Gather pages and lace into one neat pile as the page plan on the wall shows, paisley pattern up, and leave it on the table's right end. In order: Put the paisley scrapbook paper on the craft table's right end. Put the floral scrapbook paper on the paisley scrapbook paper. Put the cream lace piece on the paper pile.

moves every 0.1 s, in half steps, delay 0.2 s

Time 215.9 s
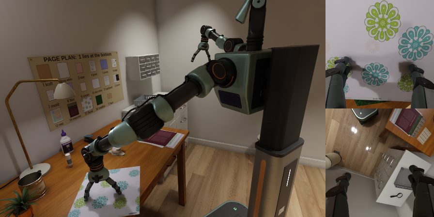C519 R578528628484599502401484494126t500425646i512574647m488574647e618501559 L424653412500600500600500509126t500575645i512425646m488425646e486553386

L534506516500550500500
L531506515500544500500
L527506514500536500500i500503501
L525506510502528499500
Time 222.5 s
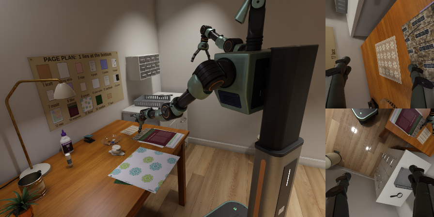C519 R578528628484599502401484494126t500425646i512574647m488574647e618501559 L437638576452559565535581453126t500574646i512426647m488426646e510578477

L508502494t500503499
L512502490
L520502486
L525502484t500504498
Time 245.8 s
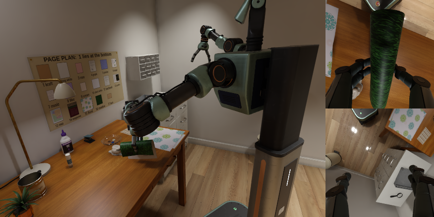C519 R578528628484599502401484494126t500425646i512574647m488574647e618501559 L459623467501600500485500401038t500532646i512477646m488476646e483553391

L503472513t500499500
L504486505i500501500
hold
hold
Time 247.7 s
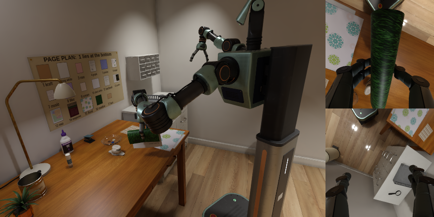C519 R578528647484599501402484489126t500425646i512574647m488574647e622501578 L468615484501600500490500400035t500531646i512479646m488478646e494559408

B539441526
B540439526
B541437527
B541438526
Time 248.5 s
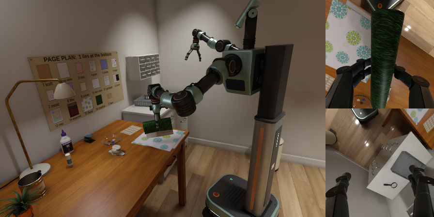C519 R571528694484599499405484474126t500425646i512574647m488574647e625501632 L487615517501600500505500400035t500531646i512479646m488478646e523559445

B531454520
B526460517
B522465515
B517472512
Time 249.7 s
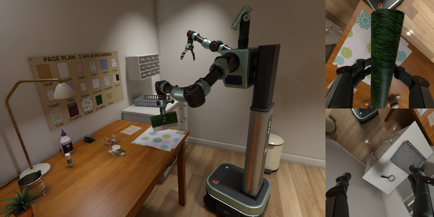C519 R564527723484599498407484465126t500425646i512574647m488574647e622501670 L496615539501600500514500401035t500531646i512479646m488478646e540558473

hold
hold
hold
L498498501500494500500
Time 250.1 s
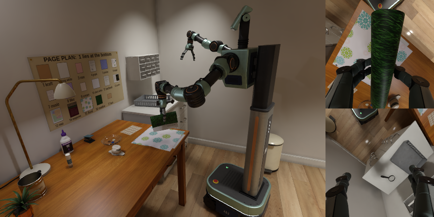C519 R564528724484599497407484466126t500425646i512574647m488574647e622501670 L496615540501600500514500401035t500531646i512479646m488478646e541559474

L492500506501488502500
L482504510501478502500
L475506514503470503500
L469508519503464503500
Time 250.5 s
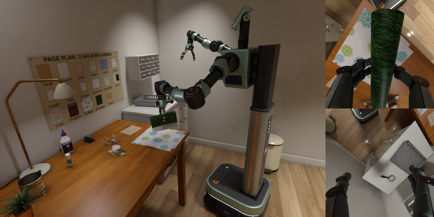C519 R564528723484599498407484465126t500425646i512574647m488574647e622501670 L494615541500600501520501402035t500531646i512479646m488478646e541561475

L467508520503462503500
L468510522503462503500
L467510520503462503500
L467508520504462505500
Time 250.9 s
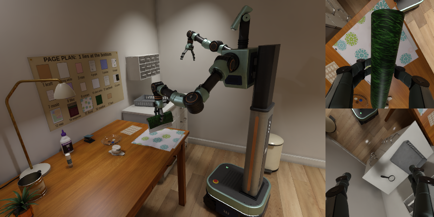C519 R563528724484599498407484465126t500425646i512574647m488574647e622501670 L487618545499600503544503410035t500531646i512479646m488478646e541571483

L466508521504460505500
L466508521503460503500
L467508520503462503500
L466508521501460504500
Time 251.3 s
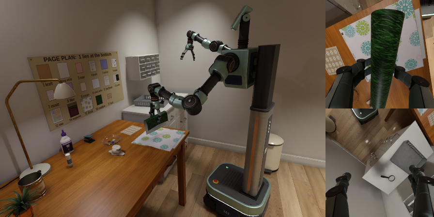C519 R564528724484599498407484466126t500425646i512574647m488574647e622501670 L480620549496600504567506426035t500531646i512479646m488478646e540578493

L470512520501462504500
L492530509501466502500
L515552495500472497500
L538568480496486493500
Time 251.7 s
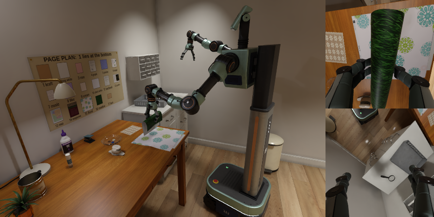C519 R563528724484599498407484466126t500425646i512574647m488574647e622501670 L473623554493600504585508447035t500531646i512479646m488478646e539581503

L552572474494494490500
L550562476494500490500
L541554481495500488500
L528538487498500491500
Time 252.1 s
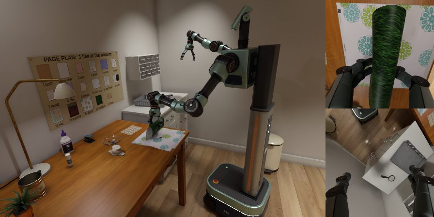C519 R564528723484599498407484465126t500425646i512574647m488574647e622501670 L481637550498600500590502456035t500531646i512479646m488478646e544585502

L518522493498500494500
L510510497
hold
hold
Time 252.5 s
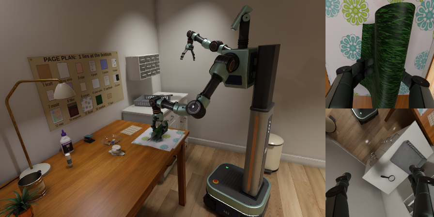C519 R564528724484599497407484466126t500425646i512574647m488574647e622501670 L486644548504600498590496456035t500530646i512479646m488478646e548588501

L502496499
hold
hold
hold
L500496500
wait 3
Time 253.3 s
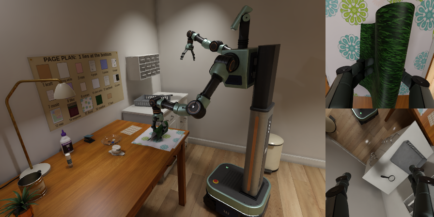C519 R564528724484599497407484466126t500425646i512574647m488574647e622501670 L486644547504600498590495456035t500530646i512479646m488478646e548588501

L502492499t500503501i500496501m500497501
L503488500t500517502i500479503m500480503
L502486499t500529501i500462501m500463501
L502486499t500530499i500460499m500461499
L502484499t500522498i500472497m500473497
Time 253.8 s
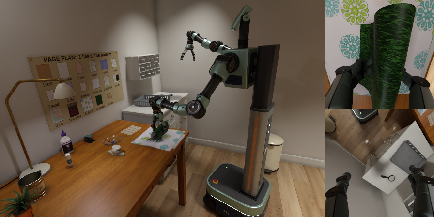C519 R564528724484599497407484466126t500425646i512574647m488574647e622501670 L485643548504600498590495456045t500536647i512473648m488472648e547588501

L502482496t500514498
L493482480m500495499
L482482457
L471482435t500500499
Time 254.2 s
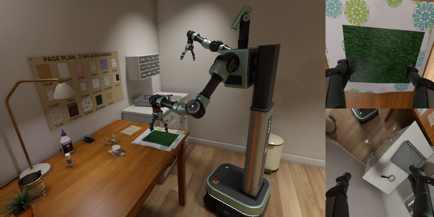C519 R564528724484599497407484466126t500425646i512574647m488574647e622501670 L485641547504600498590496456115t500567646i512434647m488435647e547587500

L467480428t500499500
L471482435
L475484445
L485488463
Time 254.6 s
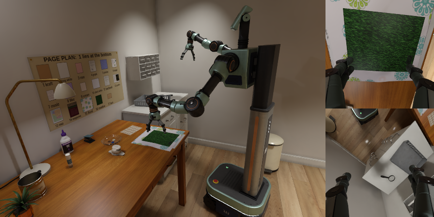C519 R563528724484599497407484465126t500425646i512574647m488574647e622501670 L480637536504600498590495456119t500569645i512433647m488433647e543580492

L492490478
L498494488
hold
L503498500
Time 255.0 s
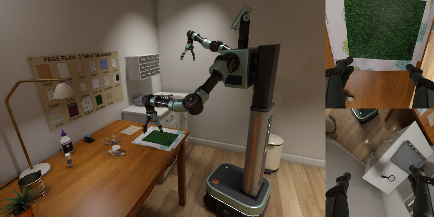C519 R563528723484599498407484466126t500425646i512574647m488574647e622501670 L476635528504600498590495456119t500569646i512433647m488433647e541574487

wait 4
L504498502
hold
hold
hold
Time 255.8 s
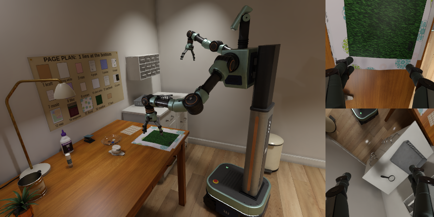C519 R563528723484599498407484465126t500425646i512574647m488574647e622501670 L476635527504600498590495456119t500569646i512433647m488433647e541574487

L499496496500508500500t500491500i500509500m500508500
L494496492500520500500t500488500i500512500m500511500
L487496488500534503500t500489500i500512500m500511500
L481496484500548503500t500493500i500512500m500511500
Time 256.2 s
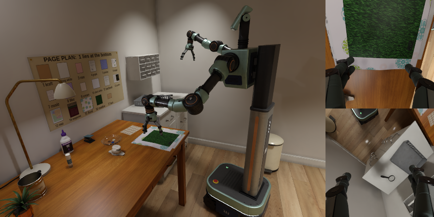C519 R563528723484599498407484465126t500425646i512574647m488574647e622501670 L475635527504600498588495452109t500564646i512438647m488437647e541574487

L476496478500558503500t500495500i500512500m500511500
L473496478503562503500t500495500i500512500m500511500
L473496478503564503500t500494500i500512500m500511500
L473496478501564504500t500492500i500505500m500511500
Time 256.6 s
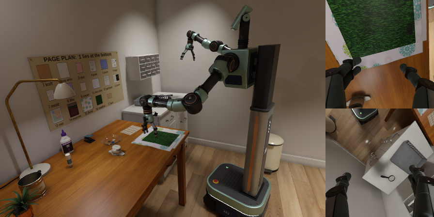C519 R563528724484599498407484465126t500425646i512574647m488574647e622501670 L470635524502600497566497425085t500554646i512453647m488451647e540573487

L473494478500564503500t500491500i500505500m500505500
L475494477500562503500t500491500i500504500m500505500
L475496480501560504500t500492500i500504500
L478496480501556504500t500501500i500503500m500504500
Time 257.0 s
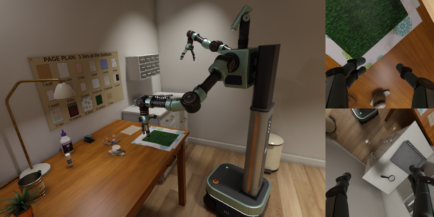C519 R563528723484599498407484465126t500425646i512574647m488574647e622501670 L464635519499600498527498404067t500545646i512461647m488461647e538572488

L481496484501550502500t500499500i500504500m500505500
L486496486501540502500t500499500i500501500m500501500
L492498491500526503500t500495499i500502499m500501499
L495496494500516503500t500497500i500499500m500499500
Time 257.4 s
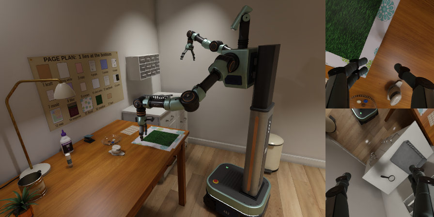C519 R563528723484599498407484465126t500425646i512574647m488574647e622501670 L459634515497600500489500401059t500541646i512465647m488466647e536570489

L500496497500508500500t500498500i500501500m500501500
Lt500498500i500499500m500499500
Lt500499500i500499500
hold
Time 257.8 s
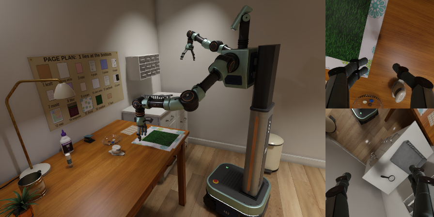C519 R563528723484599498407484465126t500425646i512574647m488574647e622501670 L458634514497600501478500402055t500538646i512466646m488466647e536570489

B500500499
B503503491
B508507476
B514512458
B519516443
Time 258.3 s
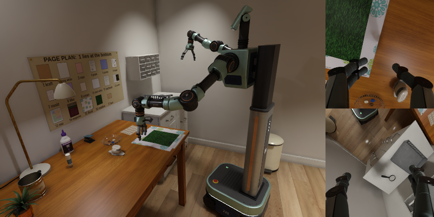C519 R566527724484599498407484467126t500425646i512574647m488574647e623501670 L457634517497600501477500403055t500537646i512465646m488465647e535570490

B522519434
B524520431
B523519432
B521517437
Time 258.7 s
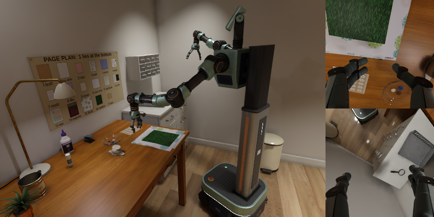C519 R583528736484599500403484483126t500425646i512574647m488574647e630501673 L442635550497600501461500408055t500537646i512465646m488465647e517570508

B517514448
B512510462
B506505481
hold
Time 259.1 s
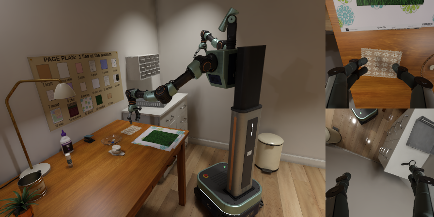C519 R604528746484599503401484499126t500425646i512574647m488574647e640501675 L433635585497600501447500415055t500537646i512465646m488465647e499570532

hold
hold
hold
hold
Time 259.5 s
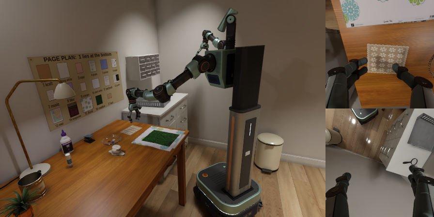C519 R607527746484599503401484501126t500425646i512574647m488574647e642501675 L433634588497600502445500417055t500537646i512465646m488465647e496569537

hold
hold
hold
hold
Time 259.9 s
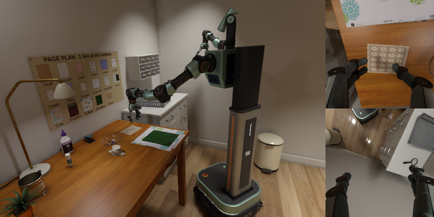C519 R606528746484599503401484501126t500425646i512574647m488574647e642501675 L433635589497600502445500417055t500537646i512465646m488465647e496570538

hold
L497510497
L492524497
L482546494
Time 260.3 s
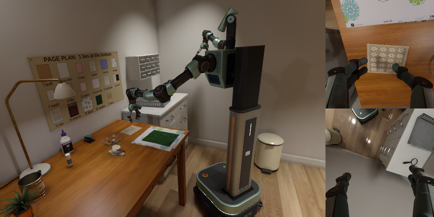C519 R606528746484599503401484501126t500425646i512574647m488574647e642501675 L432635589497600502445500417055t500537646i512465646m488465647e496570537

L475560492500502503500
L481564493
L489556493
L497538497
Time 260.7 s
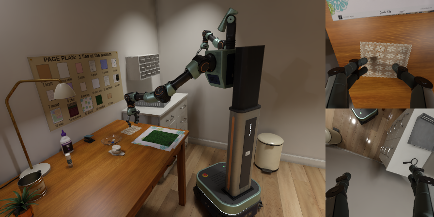C519 R606528746484599503401484501126t500425646i512574647m488574647e642501675 L428645587497600502444500417055t500537646i512465646m488465647e497572544

L502522499
L504508499500500500500
hold
hold
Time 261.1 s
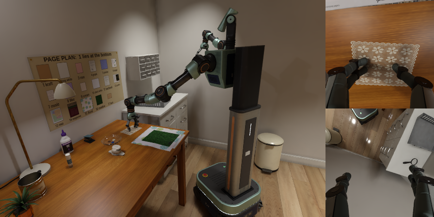C519 R606528746484599503401484501126t500425646i512574647m488574647e642501675 L427653587497600502444500417055t500537646i512465646m488465647e498574551

L502500499i500499501
hold
L503500497
L504500499
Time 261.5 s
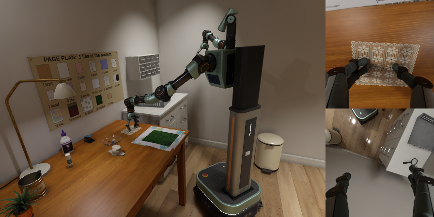C519 R606528746484599503401484501126t500425646i512574647m488574647e642501675 L427653587497600502444500417055t500537646i512465646m488465647e498573552

L510500502
L518500509498498501500i500498501
L530500517498496501500
L541500523500496500500
L546500526500496500500i500496501
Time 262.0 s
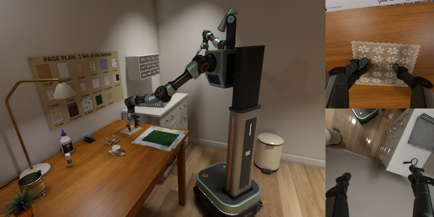C519 R606528746484599503401484501126t500425646i512574647m488574647e642501675 L428653588497600502444500417054t500537646i512466646m488465647e498574550

L546500526500494500500
L547500528500494500500
L547500528500494500500i500496500
L547500528500494500500
